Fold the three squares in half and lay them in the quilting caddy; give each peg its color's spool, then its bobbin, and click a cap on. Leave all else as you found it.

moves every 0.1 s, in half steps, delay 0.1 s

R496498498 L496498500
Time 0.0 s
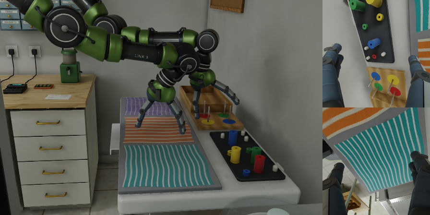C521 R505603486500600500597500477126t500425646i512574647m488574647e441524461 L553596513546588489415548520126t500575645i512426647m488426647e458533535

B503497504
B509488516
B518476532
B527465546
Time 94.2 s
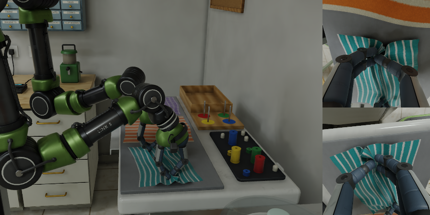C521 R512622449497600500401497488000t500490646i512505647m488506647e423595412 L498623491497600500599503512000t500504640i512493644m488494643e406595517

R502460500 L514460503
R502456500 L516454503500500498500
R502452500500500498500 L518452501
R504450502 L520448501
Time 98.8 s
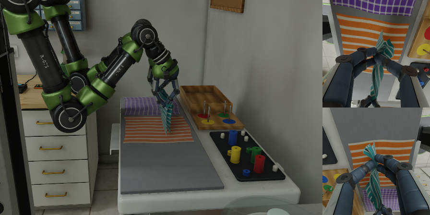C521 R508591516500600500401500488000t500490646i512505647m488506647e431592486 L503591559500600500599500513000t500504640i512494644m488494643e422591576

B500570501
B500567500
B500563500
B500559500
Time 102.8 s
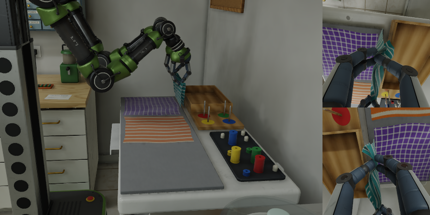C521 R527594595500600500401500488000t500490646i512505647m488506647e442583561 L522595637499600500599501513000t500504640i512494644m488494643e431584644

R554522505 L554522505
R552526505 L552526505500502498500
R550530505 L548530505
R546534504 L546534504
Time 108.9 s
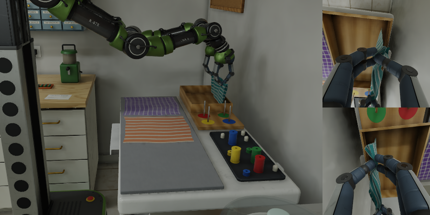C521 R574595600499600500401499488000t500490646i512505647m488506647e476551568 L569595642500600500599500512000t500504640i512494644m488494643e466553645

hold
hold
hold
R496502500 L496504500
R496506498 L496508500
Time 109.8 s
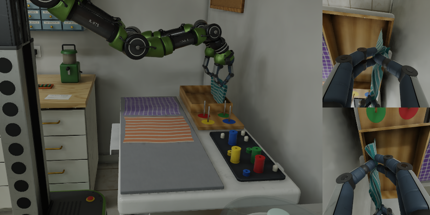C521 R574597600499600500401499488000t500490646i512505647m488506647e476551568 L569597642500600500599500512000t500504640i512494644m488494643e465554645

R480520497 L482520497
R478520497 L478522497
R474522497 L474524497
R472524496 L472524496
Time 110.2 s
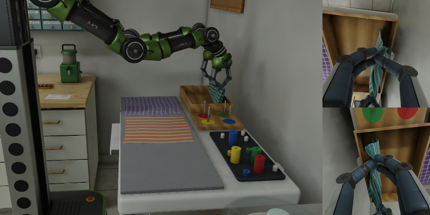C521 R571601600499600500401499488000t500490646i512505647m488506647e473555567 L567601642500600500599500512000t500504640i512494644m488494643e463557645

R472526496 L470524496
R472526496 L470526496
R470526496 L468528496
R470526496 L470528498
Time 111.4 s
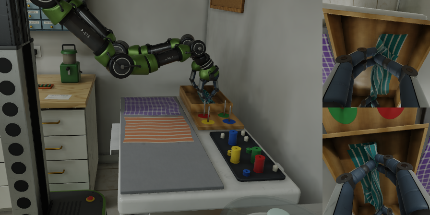C521 R558614598500600500401500488000t500490646i512505647m488506647e460570564 L553614641499600500599501512000t500504640i512494644m488494643e450572645

R472516496 L472516496
R474516497 L474514497
R476512497 L476512497
R478512497 L478510497
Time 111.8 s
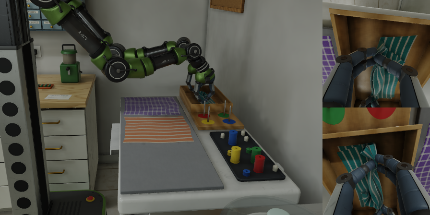C521 R553617598500600500401500488000t500490646i512505647m488506647e456574563 L548618640499600500599501512000t500504640i512494644m488494643e445575645

R482508497500498498500 L482508497
R484506497 L486504497
L490504499
R494500500500500500500 L492502500
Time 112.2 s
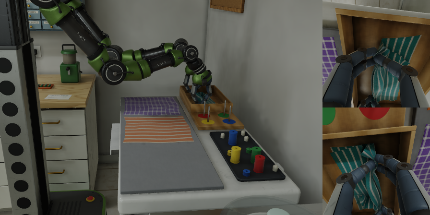C521 R551619597500600500401500488000t500490646i512505647m488506647e453576562 L545619640500600500599500512000t500504640i512494644m488494643e443577645

hold
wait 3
Rt500532479i500474484m500475485 Lt500481489i500518491m500516492
Rt500519489i500487492m500487492 Lt500491497i500509497m500508498
Rt500502497i500502498m500501498 Lt500505504i500498502m500497502
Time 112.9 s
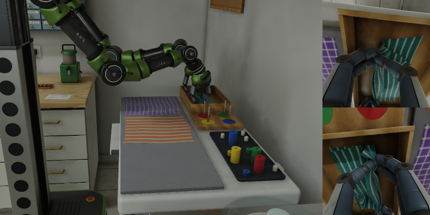C521 R550620597500600500401500488000t500490646i512505647m488506647e453577562 L545620640499600500599501512000t500504640i512493644m488494643e442578645

Rt500496500i500508500m500506500 Lt500510505i500494502m500494503
Rt500495500i500508500m500507500 Lt500511505i500493502m500493503
Rt500494501i500508500 Lt500508503m500494502
Rt500497500i500503500m500503500 Lt500502501i500498501m500498501
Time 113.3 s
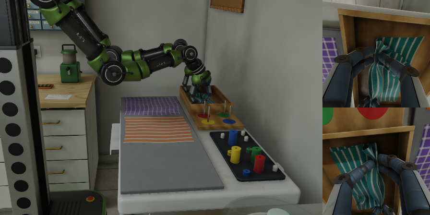C521 R550620597500600500401500488008t500487645i512512647m488512646e453577562 L545620640499600500599501512008t500514645i512488646m488488647e442578645

hold
Rt500498500i500502500m500503500 Lt500502500i500497500m500497500
hold
Ri500502500m500502500
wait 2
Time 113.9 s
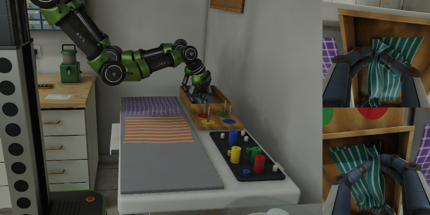C521 R550620597500600500401500488015t500483645i512515646m488516646e453577562 L545620640499600500599501512015t500517646i512484647m488484647e442578645

hold
Rt500498500i500502500m500502500 Lt500502500i500498500m500498500
L498496500
R498496500t500498500i500502500
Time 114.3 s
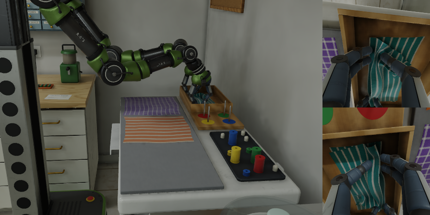C521 R550620597500600500401500488016t500483645i512516646m488516646e453577562 L545620640499600500599501512016t500517646i512484647m488484647e442578645

hold
hold
Lm500500499
L498496500
R498494500 L498494500
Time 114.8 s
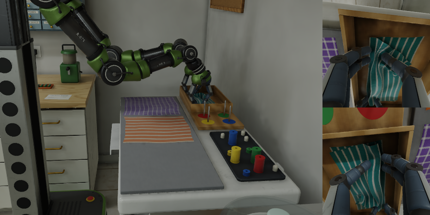C521 R550619597500600500401500488020t500481645i512518646m488518646e453577562 L545620640499600500599501512020t500519646i512482647m488482647e442578645

R498488500 L498488500
R498482500 L498482500
R498474500 L498474498
R500466500 L500466498
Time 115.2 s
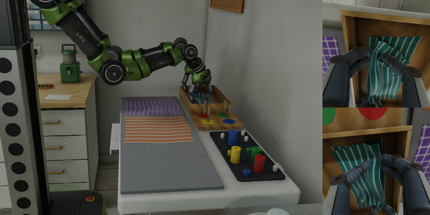C521 R550618597500600500401500488020t500481645i512518646m488518646e453576562 L545618640499600500599501512020t500519646i512482647m488482646e442577645

R502456500 L502456498
R504446500 L504446500
R504444500 L504444500
R504450500 L504450502
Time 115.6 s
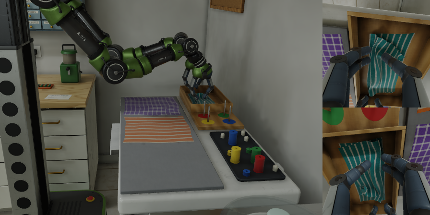C521 R551610598500600500401500488020t500481645i512518646m488518646e455575563 L545611640500600500599501512020t500519646i512482647m488482646e444576645

R502462498 L502462500
R500478498
hold
hold
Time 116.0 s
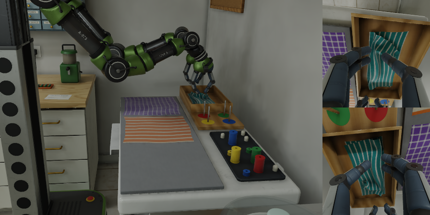C521 R551605597500600500401500488020t500481645i512518646m488518646e457573563 L546605640499600500599501512020t500519646i512482647m488482646e446574645

R498498500 L498498500
hold
R496498500 Lt500501499i500499499m500499500
R490496497 L502502500500500502500
R482496495 L504504498500500504500t500504500i500497500m500497501
R472494493 L506506496500500506500i500497500m500497500
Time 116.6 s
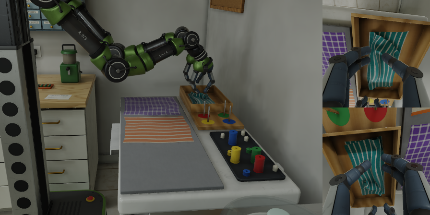C521 R551604597500600500401500488020t500481645i512518646m488518646e457574563 L546605640499600500599501512021t500520645i512481646m488481646e446574645

R466492492 L508508494500500508500t500505500i500495500m500495500
R460490492 L508512494499500510500t500504500i500495500m500495500
R458490492 L510512495499500510500
R454490490 L512514495499500512500t500505500i500495500m500494500
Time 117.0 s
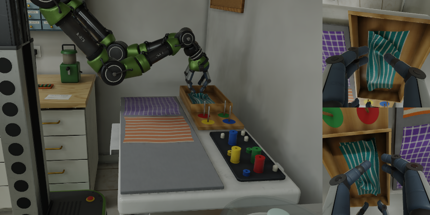C521 R545603596500600500401500488020t500481645i512518646m488518646e453577562 L548607639494600499599506512031t500525646i512476646m488477647e449572644

R454490490 L512514495499500512500m500496500
R452490489 L512514495499500512500t500507500i500494500m500493500
R452490489 L512514495497500512500t500504500i500496500m500497500
R452490489 L510512495497500510500t500506500i500494500m500494500
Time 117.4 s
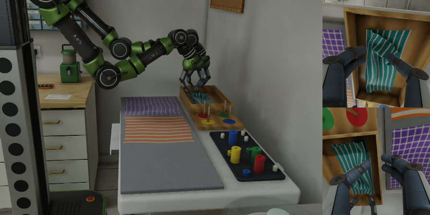C521 R538602594500600500401501488020t500481645i512518646m488518646e448580561 L550610638487599499598513512042t500530646i512471646m488471647e454567644

R454490490 L510510495497500510500t500503500m500496500
R456490490 L508510496500500508500t500505500i500494500m500494500
R460492490 L506510496500500506500i500496500m500496500
R464492490 L504520498
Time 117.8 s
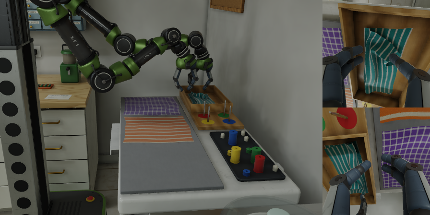C521 R531600593501600500401501488020t500481645i512518646m488518646e443583559 L552612638481598498597519512052t500535646i512466646m488466647e459562644

R470494492 L500530498500500502500
L498534500
L498530500
R496498500 L498524500
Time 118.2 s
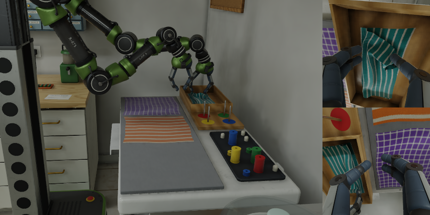C521 R527600591500600500401500488020t500481645i512518646m488518646e440585558 L553617637479598498597521512055t500537646i512464646m488464647e461560644

L498518500
L498510500
hold
L498502504
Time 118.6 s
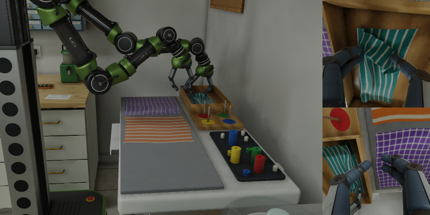C521 R527600591500600500401500488020t500481645i512518646m488518646e440585558 L553620637479598498597521512055t500537646i512464646m488464647e461560644

L500500508
L499498516
L499498520
L499498526
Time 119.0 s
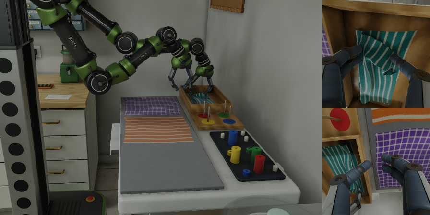C521 R527600591500600500401500488020t500481645i512518646m488518646e440585558 L553620639479598498597521512055t500537646i512464646m488464647e461560644

L498498528
L498498528
L498498528
L498498528
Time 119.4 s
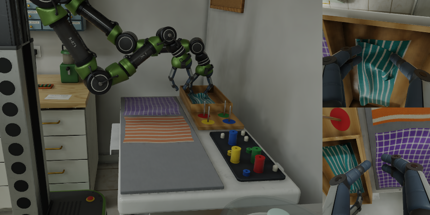C521 R527600591500600500401500488020t500481645i512518646m488518646e440585558 L553620643479598498597521512055t500537646i512464646m488464647e461560646

L498498528
L497498526
L497498520
L497498514
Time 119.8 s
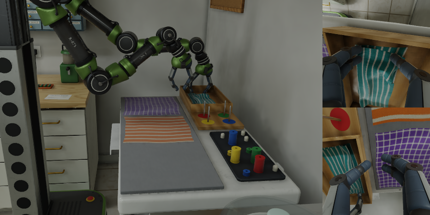C521 R527600591500600500401500488020t500481645i512518646m488518646e440585558 L553620648479598498597521512055t500537646i512464646m488464647e461560649

L498496508
L498492504
L498486502
L498478500
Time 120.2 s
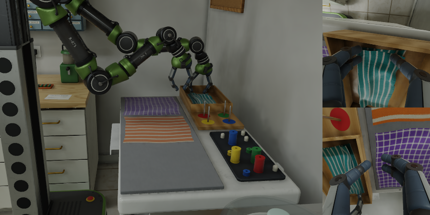C521 R527600591500600500401500488020t500481645i512518646m488518646e440585558 L553620649479598498597521512055t500537646i512464646m488464647e461560649

L498468500
L498456500
L496446498
L496448498
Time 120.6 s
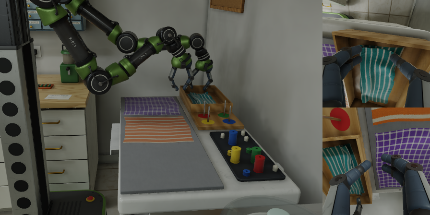C521 R527600592500600500401500488020t500481645i512518646m488518646e440585558 L553614650479598498597521512055t500537646i512464646m488464647e461560649

L496454498
L498470500
hold
L498494500
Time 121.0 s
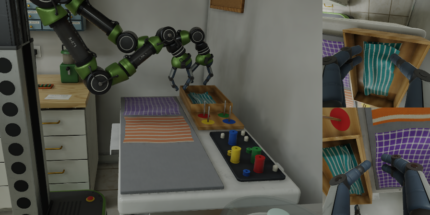C521 R527600591500600500401500488020t500481645i512518646m488518646e440585558 L553608649480598498597521512055t500537646i512464646m488464647e461559649

hold
hold
R492500498t500498500i500503500m500503500 L488494495
R488500495t500496500i500505500m500505500 L478488493500500498500t500501500i500499500m500499500
R482502493t500496500i500504500 L469484488
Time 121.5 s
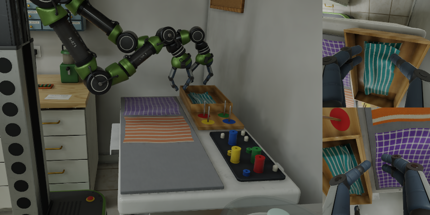C521 R526600591500600500401500488022t500480645i512519646m488519646e439585558 L553607649479598498597521512055t500537646i512464646m488464647e461559649

R480500493t500496500i500504500m500504500 L461480484500500496500
R476502491t500496500i500503500m500503500 L453480481500500496500t500501500m500499500
R475504489t500496500i500504500m500504500 L447478477500500496500t500501500i500499500m500499500
R471504488500500502500 L441478475500500496500
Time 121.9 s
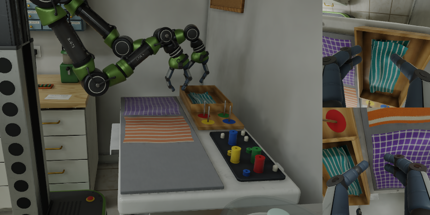C521 R523600590500600500401500488032t500475645i512524646m488524646e436587556 L546604646482598498598518512057t500538646i512464646m488463647e454567648

R469504486t500496500i500504500m500504500 L437476473500500496500t500501500i500498500m500499500
R465506486m500503500 L433480472500500494500t500501500m500499500
R463506486t500496500i500504500m500504500 L430482470500500494500t500502500m500498500
R463506486t500497500i500504500 L426488468500500494500t500501500
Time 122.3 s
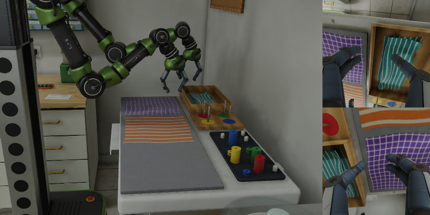C521 R518601588499600500401499488039t500471645i512527647m488528647e433588555 L537601642485599498598515512059t500539646i512462646m488463647e448573646

R461506484t500496500i500504500m500504500 L424492466502500494500t500501500i500499500
R461506484i500504500m500504500 L422496466t500501500
R461508484t500496500i500504500m500504500 L420500464500500496500i500499500m500499500
R461508484t500496500m500504500 L420502466500500494500t500501500
